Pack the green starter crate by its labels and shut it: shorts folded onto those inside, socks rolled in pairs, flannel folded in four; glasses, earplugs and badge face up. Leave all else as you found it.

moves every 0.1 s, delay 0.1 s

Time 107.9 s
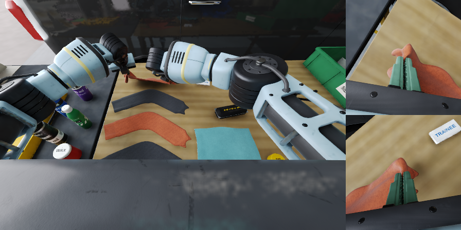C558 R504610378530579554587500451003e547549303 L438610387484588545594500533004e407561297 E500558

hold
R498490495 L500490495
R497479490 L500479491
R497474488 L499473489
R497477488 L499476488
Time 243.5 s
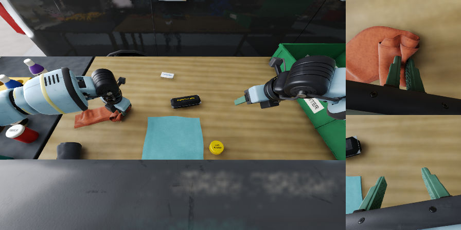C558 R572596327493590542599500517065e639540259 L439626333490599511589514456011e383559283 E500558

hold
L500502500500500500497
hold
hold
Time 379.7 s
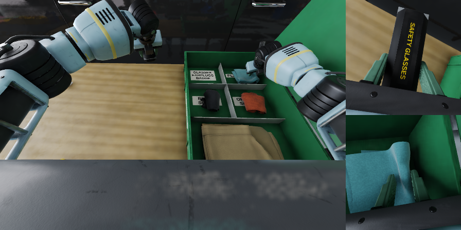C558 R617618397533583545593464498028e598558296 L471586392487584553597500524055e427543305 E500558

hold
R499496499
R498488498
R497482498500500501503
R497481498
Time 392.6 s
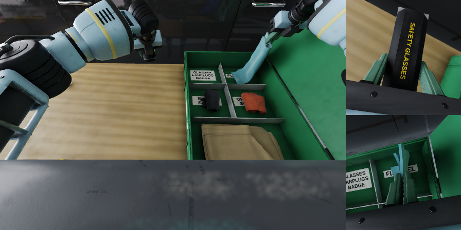C558 R610575396500589545600501498004e604537295 L471586392487584553597500524055e427543305 E500558

R513516499500501494500
R507516499500500494500
R504516500500500494500
R504515500500500494500
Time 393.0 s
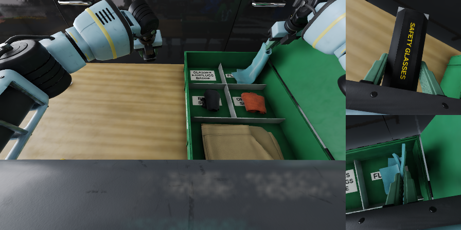C558 R615582396508589545600492498004e605540295 L471586392487584553597500524055e427543305 E500558

R502516500500500494500
R500516500500500494500
R498516500500500494500
R499514500500500495500
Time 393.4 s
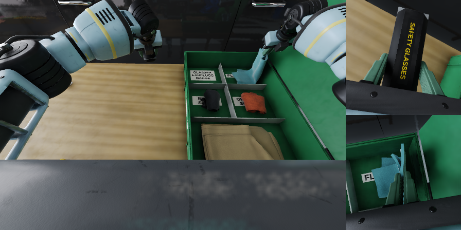C558 R616589396516588545599483498004e606544294 L471586392487584553597500524055e427543305 E500558

R499509500
R499502500500500499500
hold
hold
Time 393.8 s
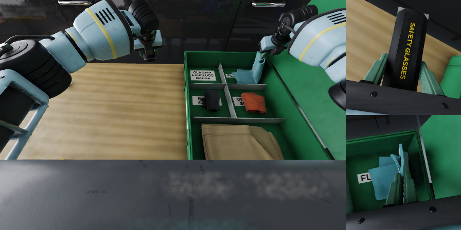C558 R615592396519587545598480498004e606546294 L471586392487584553597500524055e427543305 E500558

hold
R499488500
R497477500500500501500
R495472500500500502500
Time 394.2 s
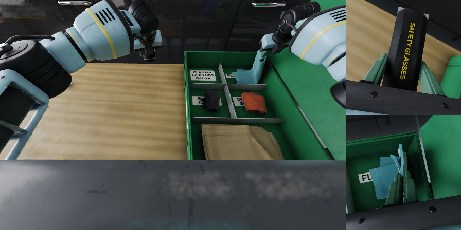C558 R615588396519587545598480498004e606545294 L471586392487584553597500524055e427543305 E500558

R495474500500500502500
R497476501
R498480500
R498481500
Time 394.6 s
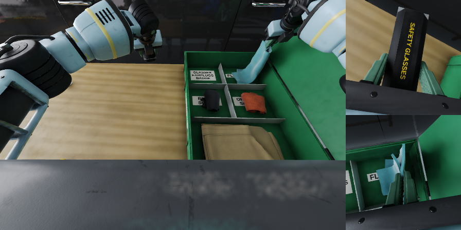C558 R613577396517588545598482498004e605539295 L471586392487584553597500524055e427543305 E500558

R498481500500500500500
R498481500
R499481500
R501480500
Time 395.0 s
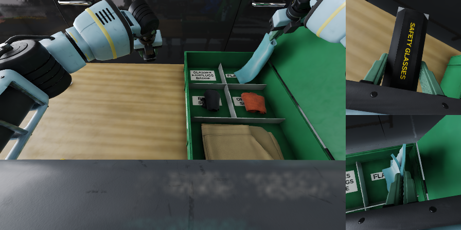C558 R612569396517588545598483498004e604535295 L471586392487584553597500524055e427543305 E500558

R503481500
R503480500500500500500
R504482500
R506488500500500499500
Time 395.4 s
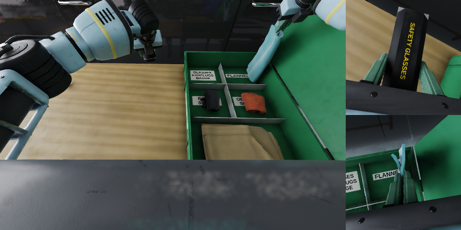C558 R613561396516588545598483498004e601531296 L471586392487584553597500524055e427543305 E500558

R508495500500500498500
R509498500500500497500
R509499500
R505500500500500498500
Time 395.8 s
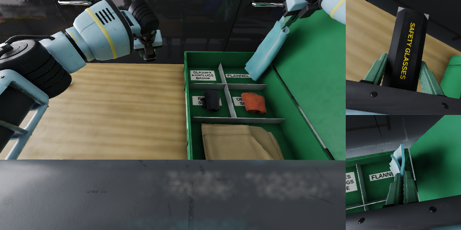C558 R617558396519587545598480498004e600528297 L471586392487584553597500524055e427543305 E500558

R502499500
hold
hold
hold
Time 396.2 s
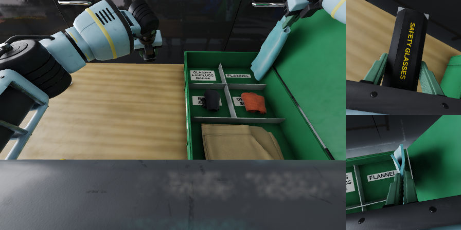C558 R618558396520587545598479498004e599528297 L471586392487584553597500524055e427543305 E500558

hold
R500501500
hold
hold
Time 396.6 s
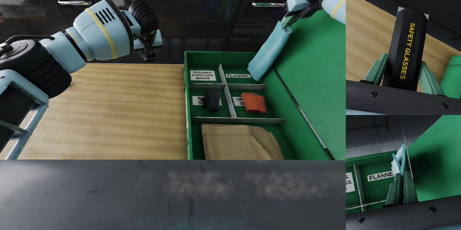C558 R618558396520587545598479498004e599528297 L471586392487584553597500524055e427543305 E500558

hold
hold
hold
hold
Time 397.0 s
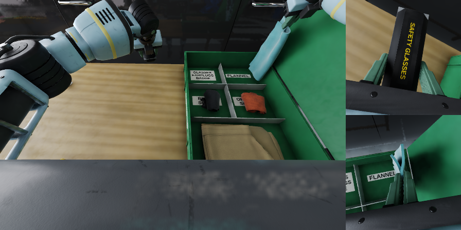C558 R618558396520587545598479498004e599528297 L471586392487584553597500524055e427543305 E500558

hold
hold
hold
hold
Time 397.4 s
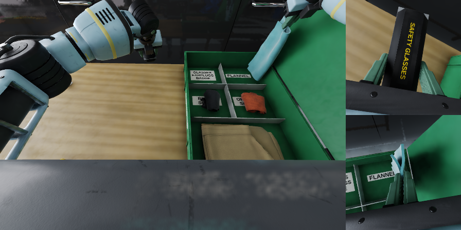C558 R618558396520587545598479498004e599528297 L471586392487584553597500524055e427543305 E500558

hold
hold
hold
hold
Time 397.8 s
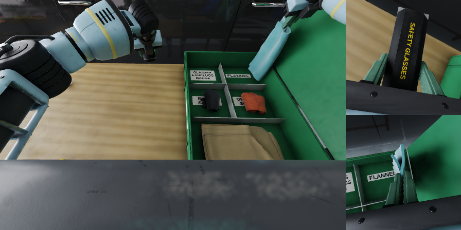C558 R618558396520587545598479498004e599528297 L471586392487584553597500524055e427543305 E500558

hold
hold
hold
hold
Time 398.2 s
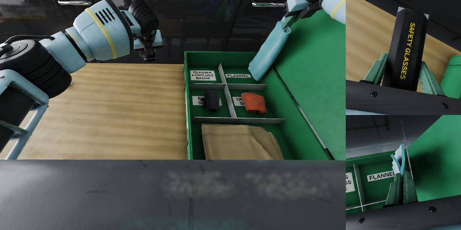C558 R618558396520587545598479498004e599528297 L471586392487584553597500524055e427543305 E500558

hold
hold
hold
hold
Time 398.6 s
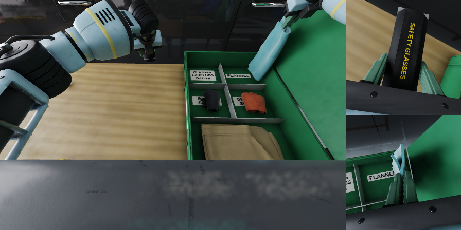C558 R618558396520587545598479498004e599528297 L471586392487584553597500524055e427543305 E500558

hold
hold
hold
hold
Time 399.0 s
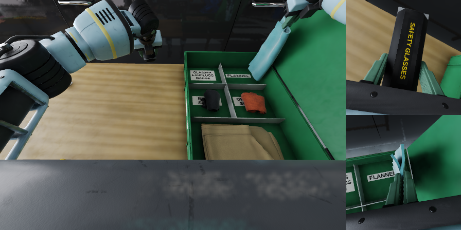C558 R618558396520587545598479498004e599528297 L471586392487584553597500524055e427543305 E500558

R501504500
R501508500
R500510500
R498509500
R492508500500500499500
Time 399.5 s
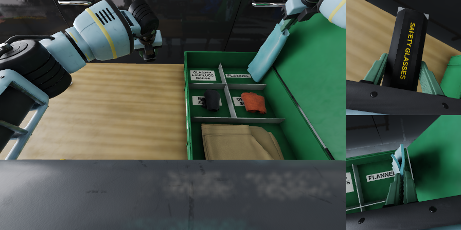C558 R618561396520587545598479498004e601530296 L471586392487584553597500524055e427543305 E500558

R485507500500500498500
R482506500500500498500
R481506500500500498500
R481507501500500498500
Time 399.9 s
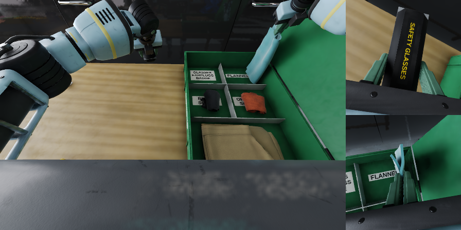C558 R612564396521587545597477498004e602532296 L471586392487584553597500524055e427543305 E500558

R480508501
R479509500500500499500
R479508500
R479508500500500499500
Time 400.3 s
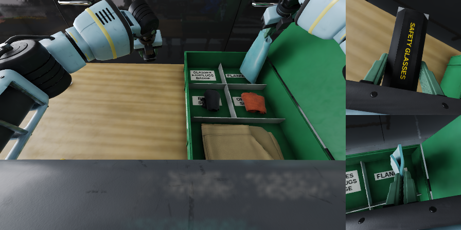C558 R604568397523586545597475498004e602534296 L471586392487584553597500524055e427543305 E500558

R479509501
R480512501500500501500
R481514501500500502500
R482515500500500503500
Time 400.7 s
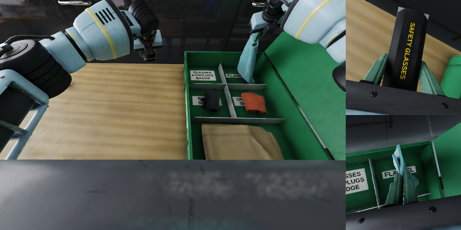C558 R594572397523586545597475497004e599536298 L471586392487584553597500524055e427543305 E500558

R483516500500500503500
R487516500500500504500
R491515500500500505500
R493515500500500506500
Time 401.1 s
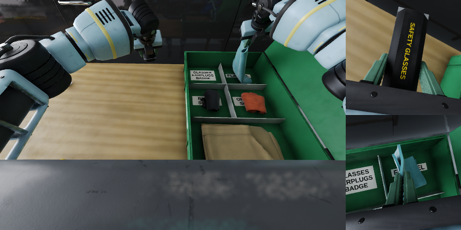C558 R587579397519587545598480497004e598540298 L471586392487584553597500524055e427543305 E500558

R494516500500500506500
R495516500500500506500
R497516500500500506500
R498515500501500506500
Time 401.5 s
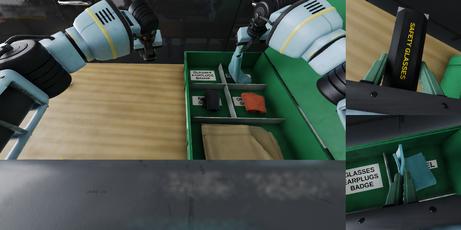C558 R585586397511589545599489497004e598544298 L471586392487584553597500524055e427543305 E500558

R498515500501500506500
R498509500
hold
hold
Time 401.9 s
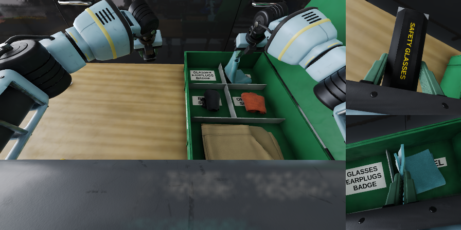C558 R584592397505589546600496497004e600547297 L471586392487584553597500524055e427543305 E500558

hold
hold
hold
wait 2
R506503500500499503500
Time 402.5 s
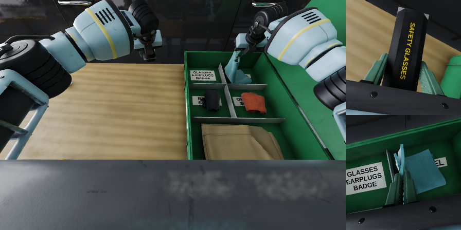C558 R584592397505589546600496497004e600547297 L471586392487584553597500524055e427543305 E500558

R511507500500498506500
R514509500500498508500
R513508500500497507500
R515510500500497505500
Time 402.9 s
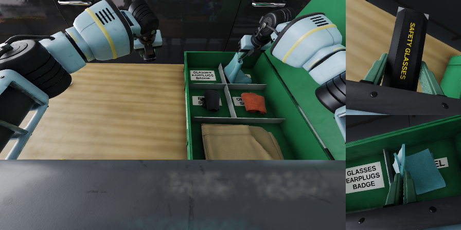C558 R588595397496589546600505500004e602549296 L471586392487584553597500524055e427543305 E500558

R516513500500497503500
R517515500501497503500
R516515501501497502500
R514514501500497500500
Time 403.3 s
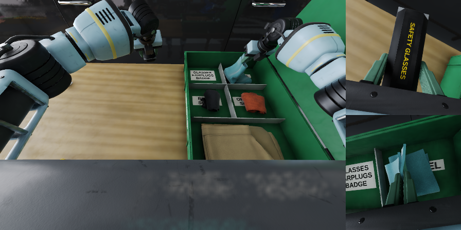C558 R596601397489588546599509505004e603552295 L471586392487584553597500524055e427543305 E500558

R510513500500498498500
R510512500500498496500
R510512501500498496500
R509513501500499496500
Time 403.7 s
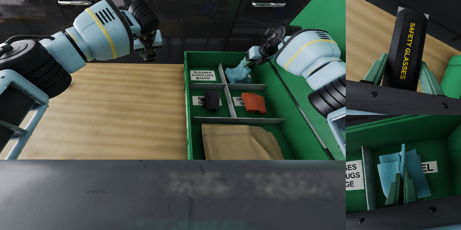C558 R600606398491589545600506508004e601554296 L471586392487584553597500524055e427543305 E500558

R509513501500499496500
R508513500500498495500
R507514500500498495500
R506515500500499494500
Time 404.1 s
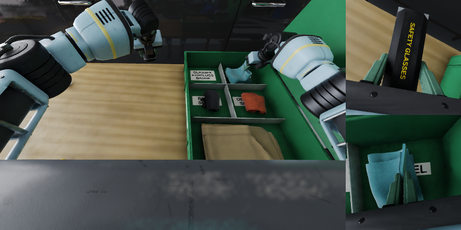C558 R604612398496589545599499510004e598555297 L471586392487584553597500524055e427543305 E500558

R506514500500499494500
R504508500
hold
hold
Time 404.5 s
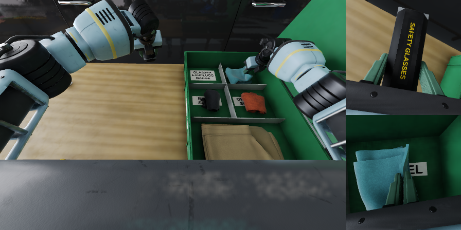C558 R606617398501589545599493511004e595557297 L471586392487584553597500524055e427543305 E500558

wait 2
R496500501
R493499501500500500510
R496499501500500499505
R503499500500500499504
